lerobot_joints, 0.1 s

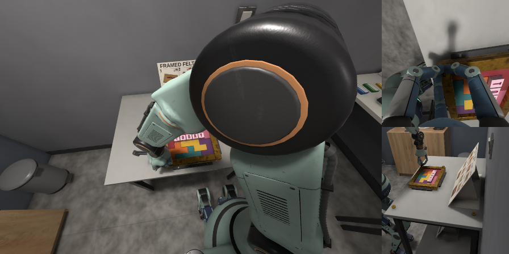R joints -49 20 123 -15 30 100, 241 308 50, 0 1 -100, 78 -63 -1, 5, tips 0 -9 142, 6 0 140, -10 -14 137. Torso joints 203. Base. Camera 44 203 656, 52 -8 -85, -14 -99 0
{"j1.pos": -48.5, "j2.pos": 20.3, "j3.pos": 122.8, "j4.pos": -14.7, "j5.pos": 30.1, "j6.pos": 99.7, "grip.pos": 4, "thumb_x.pos": 0.0, "thumb_y.pos": -8.8, "thumb_z.pos": 142.3, "index_x.pos": 5.8, "index_y.pos": 0.4, "index_z.pos": 140.4, "middle_x.pos": -9.8, "middle_y.pos": -14.2, "middle_z.pos": 137.0, "t1.pos": 202.6, "forward.pos": 0.0, "left.pos": 0.0, "turn_left.pos": 0.0}

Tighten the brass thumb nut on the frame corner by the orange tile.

{"j1.pos": -48.4, "j2.pos": 20.2, "j3.pos": 123.1, "j4.pos": -14.8, "j5.pos": 29.9, "j6.pos": 99.7, "grip.pos": 10, "thumb_x.pos": 0.0, "thumb_y.pos": 10.2, "thumb_z.pos": 130.3, "index_x.pos": -16.0, "index_y.pos": -8.9, "index_z.pos": 123.7, "middle_x.pos": 15.8, "middle_y.pos": -8.8, "middle_z.pos": 124.8, "t1.pos": 202.6, "forward.pos": 0.0, "left.pos": -0.1, "turn_left.pos": 0.0}
